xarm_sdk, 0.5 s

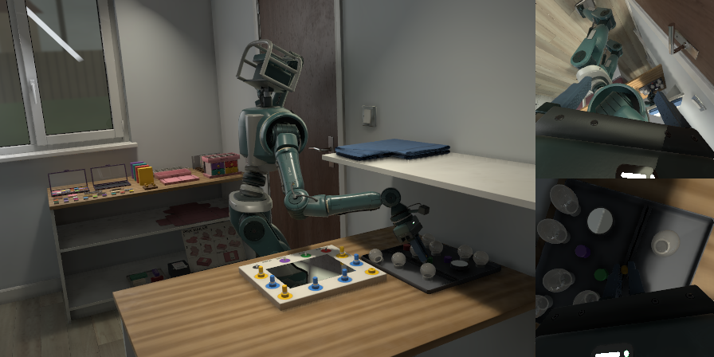R 390 -661 44, 37 -34 -86, -66 -75 1, 12. L 101 362 418, 14 -57 -81, 84 -37 40, 110. Base. Camera -273 -1961 618, 14 97 -21, 99 -15 -6
right.set_servo_cartesian([390.2, -661.1, 44.0, 179.2, -30.1, -40.9])
right.set_gripper_position(96)
left.set_servo_cartesian([101.5, 362.0, 417.5, 153.9, 25.1, 54.6])
left.set_gripper_position(850)
base.move(0.0, 0.0, 0.0)

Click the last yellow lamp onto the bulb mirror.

right.set_servo_cartesian([342.1, -697.1, 73.2, 179.2, -29.5, -15.6])
right.set_gripper_position(0)
left.set_servo_cartesian([101.3, 361.9, 417.6, 153.9, 25.1, 54.6])
